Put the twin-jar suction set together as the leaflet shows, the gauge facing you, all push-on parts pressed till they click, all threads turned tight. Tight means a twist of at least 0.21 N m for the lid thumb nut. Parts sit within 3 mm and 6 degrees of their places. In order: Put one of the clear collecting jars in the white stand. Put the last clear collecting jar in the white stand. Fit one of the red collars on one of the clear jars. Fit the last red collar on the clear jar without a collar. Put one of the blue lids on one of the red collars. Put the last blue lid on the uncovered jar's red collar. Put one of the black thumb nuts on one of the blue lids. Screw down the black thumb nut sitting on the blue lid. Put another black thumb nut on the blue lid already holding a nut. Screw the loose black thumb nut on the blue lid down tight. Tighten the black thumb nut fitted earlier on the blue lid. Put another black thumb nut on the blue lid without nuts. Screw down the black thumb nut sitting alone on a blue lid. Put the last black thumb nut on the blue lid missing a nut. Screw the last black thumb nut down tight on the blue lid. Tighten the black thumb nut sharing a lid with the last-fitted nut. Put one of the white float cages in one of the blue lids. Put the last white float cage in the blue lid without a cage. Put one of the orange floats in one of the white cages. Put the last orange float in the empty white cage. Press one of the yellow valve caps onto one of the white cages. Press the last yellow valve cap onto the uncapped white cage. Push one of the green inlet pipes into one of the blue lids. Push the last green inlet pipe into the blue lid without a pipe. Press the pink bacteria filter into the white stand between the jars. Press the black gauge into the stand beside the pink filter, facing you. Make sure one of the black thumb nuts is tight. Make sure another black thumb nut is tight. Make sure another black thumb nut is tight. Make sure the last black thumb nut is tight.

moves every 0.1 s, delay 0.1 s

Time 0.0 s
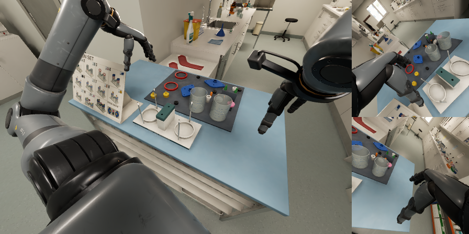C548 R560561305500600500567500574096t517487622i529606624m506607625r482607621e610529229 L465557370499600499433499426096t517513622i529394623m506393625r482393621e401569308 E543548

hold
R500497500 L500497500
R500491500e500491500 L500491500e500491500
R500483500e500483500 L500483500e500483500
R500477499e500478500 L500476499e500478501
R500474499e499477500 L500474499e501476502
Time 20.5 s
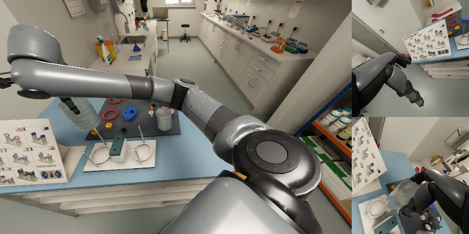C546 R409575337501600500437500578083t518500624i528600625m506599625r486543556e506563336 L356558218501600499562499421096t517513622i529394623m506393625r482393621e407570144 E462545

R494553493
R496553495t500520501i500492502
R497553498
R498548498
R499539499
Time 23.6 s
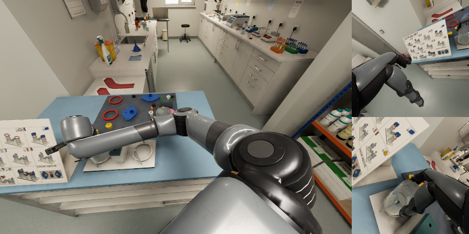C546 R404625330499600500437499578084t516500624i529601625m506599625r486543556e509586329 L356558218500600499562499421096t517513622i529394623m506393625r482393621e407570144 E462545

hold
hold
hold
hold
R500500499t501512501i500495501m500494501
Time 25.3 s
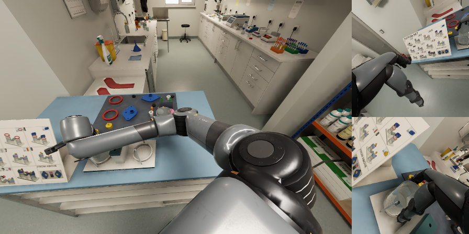C546 R404624329499600500437499577096t517488622i529604624m506607625r487540565e509586329 L356558218501600499562499421096t517513622i529394623m506393625r482393621e407570144 E462545

Ri500501500
Ri500499500
hold
hold
hold
hold
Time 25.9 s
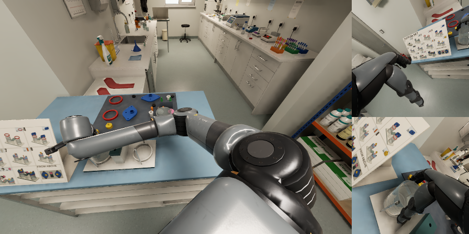C546 R404624329499600500437500578096t517487622i529606623m506607625r487540566e509586329 L356558218501600499562499421096t517513622i529394623m506393625r482393621e407570144 E462545

R500499500
R500493500
R500481500
R503469502499498500500
R509461506499494500500
R519459513500492500500
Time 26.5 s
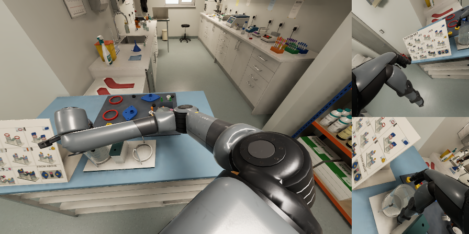C546 R405615330499600499435500576096t517487622i529606623m506607625r487540566e509584330 L356558218501600499562499421096t517513622i529394623m506393625r482393621e407570144 E462545

R529466520500491500500e530487517
R537474526500490499500e540488517
R542483529500490499500e546491514
R544489531500490500500
R544494531499490500500
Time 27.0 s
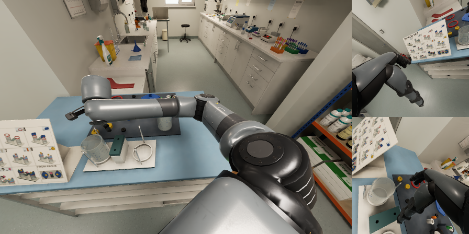C546 R423600342499600500422499563096t517487622i529606623m506607625r487540566e526578338 L356558218501600499562499421096t517513622i529394623m506393625r482393621e407570144 E462545

R544497531499490499500
R544500531500491499500
R544503531500491500500
R544504530500490500500
R544506530500490499500
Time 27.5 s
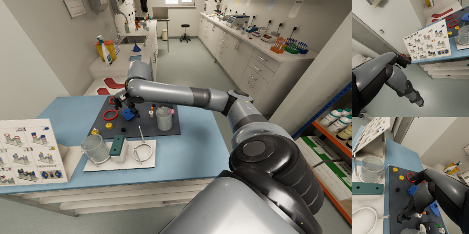C546 R447600359499600500412499547096t517487622i529606623m506607625r487540566e554574338 L356558218501600499562499421096t517513622i529394623m506393625r482393621e407570144 E462545

R543508531500491499500
R543510531500491500500
R543511530500490500500
R542513529500490500500
R541516529500491499500
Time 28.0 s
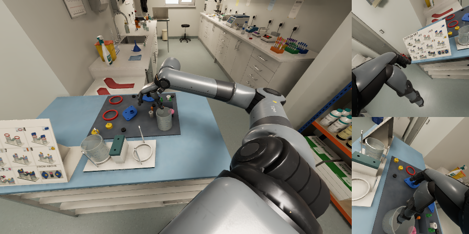C546 R470605376499600500405499530096t517487622i529606623m506607625r487540566e573568332 L356558218501600499562499421096t517513622i529394623m506393625r482393621e407570144 E462545

R535518524500492499500e511496494
R523519516500494500500e506500496
R513516509500496500500e502503498
R505509503e500501500
hold
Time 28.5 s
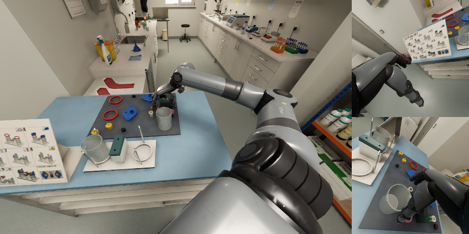C546 R484614385499600500402499518096t517487622i529606623m506607625r487540566e579567329 L356558218501600499562499421096t517513622i529394623m506393625r482393621e407570144 E462545

hold
R500500500
Re498506500
Re496518498
Re493529496
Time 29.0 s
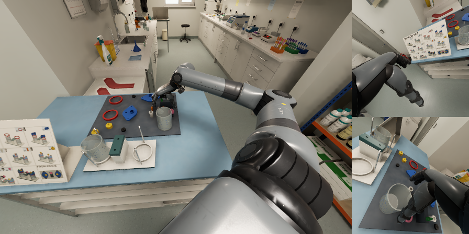C546 R484614385500600500402500518096t517487622i529606623m506607625r487540566e579568329 L356558218501600499562499421096t517513622i529394623m506393625r482393621e407570144 E462545

Re489535495
Re487535494
R499500500500500499500e484533494
Re480533493
Re478532492
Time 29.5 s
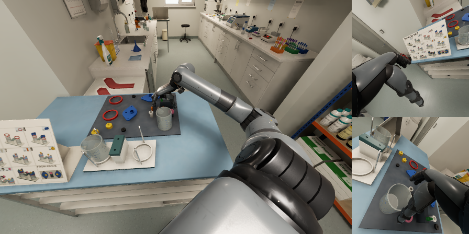C546 R484614385500600500402500519096t517487622i529606623m506607625r487540566e573585326 L356558218501600499562499421096t517513622i529394623m506393625r482393621e407570144 E462545

Re484522494
hold
R500500500
hold
hold
R499508494
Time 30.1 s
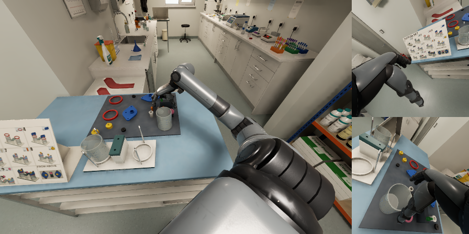C546 R484614385500600500402500519096t517487622i529606623m506607625r487540566e566595324 L356558218501600499562499421096t517513622i529394623m506393625r482393621e407570144 E462545

R497517489
R498522492
R499521497
R500518499
R500514500
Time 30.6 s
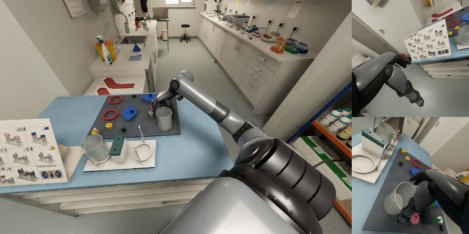C546 R483622382500600500402500519096t517487622i529606623m506607625r487540566e568598321 L356558218501600499562499421096t517513622i529394623m506393625r482393621e407570144 E462545

R500508500
hold
hold
Rt500503501i499492502m500497500
Rt500505502i499490502m500495500
Ri499491501
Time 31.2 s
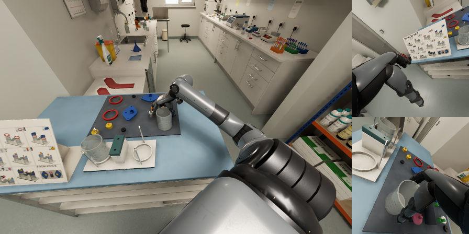C546 R483626382500600500402500519096t517488622i529605623m506607625r487540566e568599319 L356558218501600499562499421096t517513622i529394623m506393625r482393621e407570144 E462545

Rt500504501i500499500m500495500
Rt500506500m500495500
Rt500506500
Rm500495500
Rt499500500i500499500m500499500
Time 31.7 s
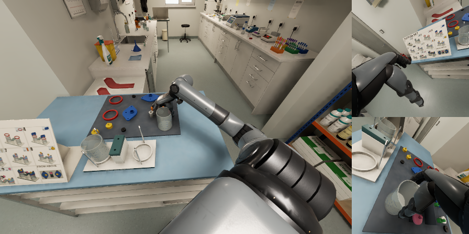C546 R483626382500600500402500519086t517497624i528599624m506599625r487540566e568599319 L356558218501600499562499421096t517513622i529394623m506393625r482393621e407570144 E462545

Rt499507501i500495501m500496500r500500499
Rt500516502i499491502m500493501r500500497
Rt501522501i499489501m500490500
Rt501521501i499490501m500490500r500500497
R500497500i499490501m500489500r500500497
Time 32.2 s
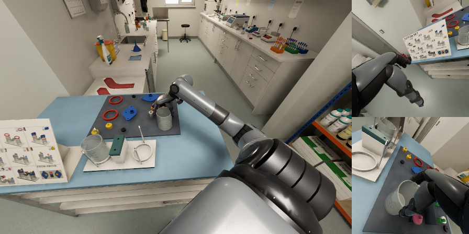C546 R483626382500600500402500519082t517499624i528597625m506598625r487540564e568599319 L356558218501600499562499421096t517513622i529394623m506393625r482393621e407570144 E462545

R500484500500499500500r500500497
R500469500500498501500r500500497
R500457499500497500500
R499450498500495500500r500501497
R499447497500494500500
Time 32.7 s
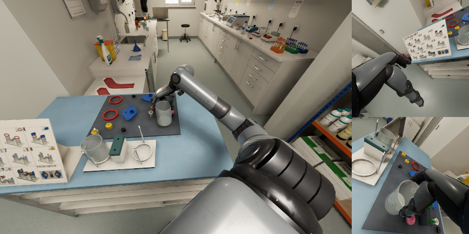C546 R483612382500600500401500515082t517499624i528597625m506598625r487540560e567595322 L356558218501600499562499421096t517513622i529394623m506393625r482393621e407570144 E462545

R498447496500494500500
R497447495500494500500r500501499
R497447493500493500500
R496447491499493500500
R494447489499494500500t502520501r500501499
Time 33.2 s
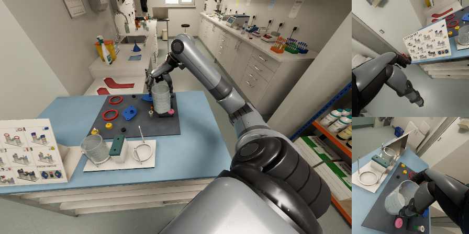C546 R482583379500600500400500502082t517499624i528597625m506598625r487542557e563584331 L356558218501600499562499421096t517513622i529394623m506393625r482393621e407570144 E462545

R493448486500494500500
R492449483500494500500e490469513
R490451480500494501500e497462511
R488454476500494501500e496463509
R485460470500494500500e491472507
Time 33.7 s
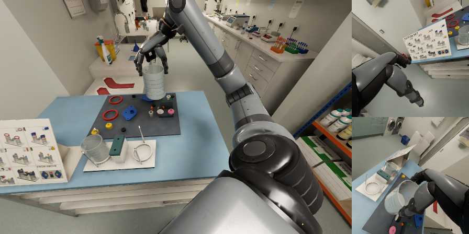C546 R477556370500600500400500491082t517499624i528597625m506598625r486543556e558568339 L356558218501600499562499421096t517513622i529394623m506393625r482393621e407570144 E462545

R482468465500494500500e493474505
R478484460499494500500e494484503
R477501457499494501500e495499501
R479519461499493501500
R483533467500493501500
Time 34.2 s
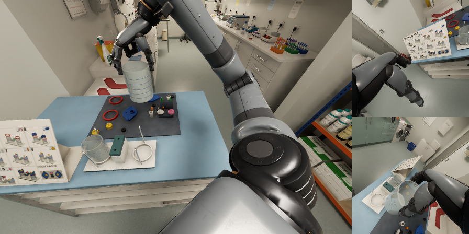C546 R466548350500600500402500479082t517499624i528597625m506598625r486543556e554558341 L356559218501600499562499421096t517513622i529394623m506393625r482393621e407570144 E462545

R486543474500494500500
R489547480500494500500
R491549484499494500500
R493550486499494500500
R495551489500493501500
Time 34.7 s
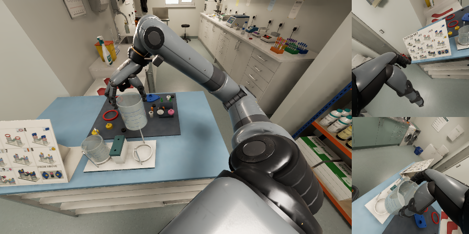C546 R459573337500600500405500468082t518499624i528597625m506598625r486543556e555570339 L356559218501600499562499421096t517513622i529394623m506393625r482393621e407570144 E462545

R496551492500493501500
R496552493500494500500
R497551495501494500500
R498549497501494500500
R499545498500495500500
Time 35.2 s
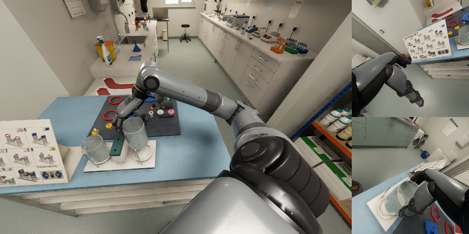C546 R457601333500600500410500456082t518499624i528597625m506598625r486543556e560583333 L356559218501600499562499421096t517513622i529394623m506393625r482393621e407570144 E462545

R500537499500496500500
R501529499500497500500
R500516500
R500505500
hold
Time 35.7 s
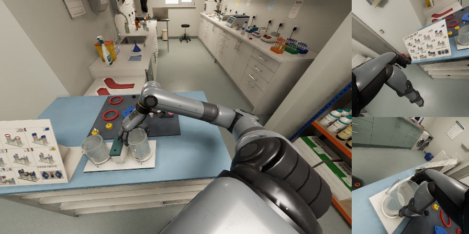C546 R457617333500600500413500451082t518499624i528597625m506598625r486543556e561589329 L356559218501600499562499421096t517513622i529394623m506393625r482393621e407570144 E462545

hold
hold
hold
R501501501
R501503502
R501505502
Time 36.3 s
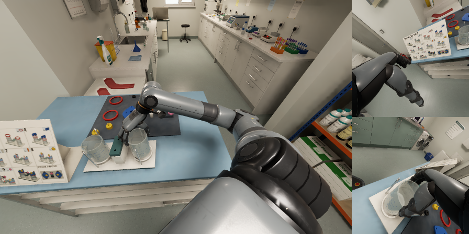C546 R457617333500600500413500452082t518499624i528597625m506598625r486543556e561589329 L356559218501600499562499421096t517513622i529394623m506393625r482393621e407570144 E462545

R501505501
R501505501t500520501
R501505501
R500505500
R500505500
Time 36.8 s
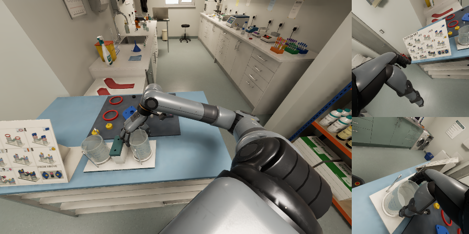C546 R458620334500600500412500452082t517499624i528597625m506598625r486543556e562590329 L356559218501600499562499421096t517513622i529394623m506393625r482393621e407570144 E462545

R500505500
R500505500
R500505500
R500505500
R500505499
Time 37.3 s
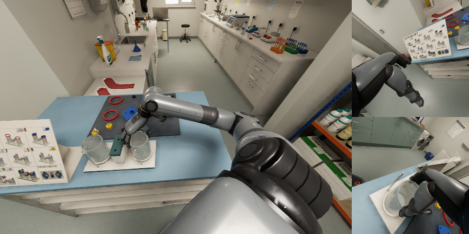C546 R458623334500600500413500452082t517499624i528597625m506598625r486543556e562591328 L356559218501600499562499421096t517513622i529394623m506393625r482393621e407570144 E462545

R500505499
R501505500
R501504500
hold
R500499500
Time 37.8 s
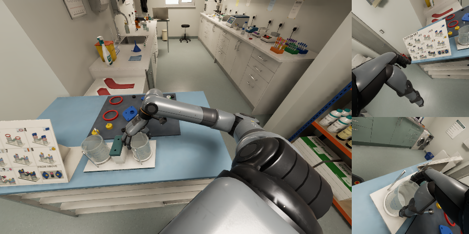C546 R457625334500600500412500452082t517499624i528597625m506598625r486543556e562592328 L356559218501600499562499421096t517513622i529394623m506393625r482393621e407570144 E462545

hold
Rt502520501
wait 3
R500500500t501510501i500495501m500495500
Rt499500500i500499500m500500501
Rt500499500i500501500m500501500
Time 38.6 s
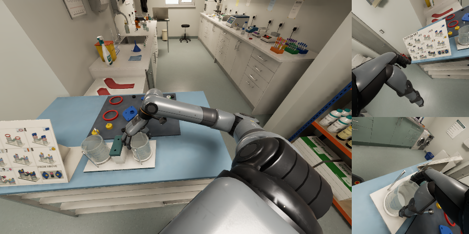C546 R457625334500600500412500452084t517497624i528598625m506599625r486543556e562592327 L356559218501600499562499421096t517513622i529394623m506393625r482393621e407570144 E462545

Rt500499500i500502500m500502500
Rt500498500i500502500
Rt500498500i500502500m500503500
Rt500491499i500504500m500506500r500499504
Ri500504500m500506500r500498506
Ri500505499r500497507
Rr500499506
Rr500500504
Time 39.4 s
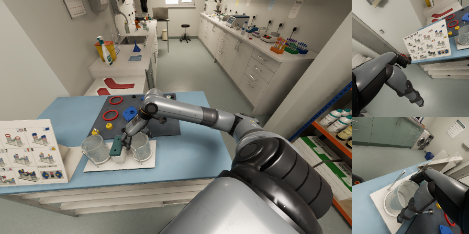C546 R457625334500600500412500452096t517488622i529605624m506607625r487540563e562592327 L356559218501600499562499421096t517513622i529394623m506393625r482393621e407570144 E462545

hold
R500499500r500500502
Rr500500501
R500491500
R501479500
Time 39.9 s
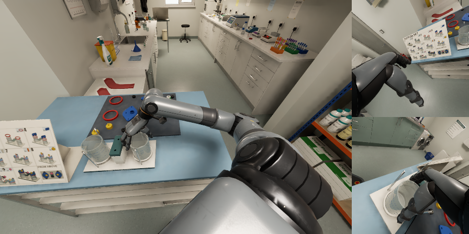C546 R458625334500600500413500452096t517488622i529606623m506607625r487540567e562592328 L356559218501600499562499421096t517513622i529394623m506393625r482393621e407570144 E462545

R503473510500505500500
R507476527500513500500
R511485541500518500500
R513495549500519501500
R513502551500520501500
